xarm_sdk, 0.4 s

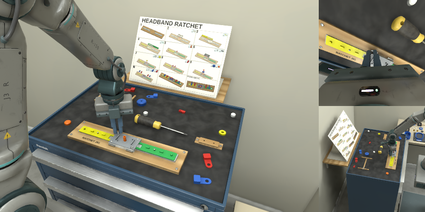R 431 8 38, 1 -1 -100, 57 -82 1, 8. Base. Camera -39 -368 538, 74 35 -57, 43 -90 0
arm.set_servo_cartesian([430.8, 8.2, 38.0, 179.6, -0.1, 34.5])
arm.set_gripper_position(59)
base.move(0.0, 0.0, 0.0)

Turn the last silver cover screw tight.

arm.set_servo_cartesian([432.0, 3.0, 37.9, 179.9, -0.2, -10.3])
arm.set_gripper_position(0)
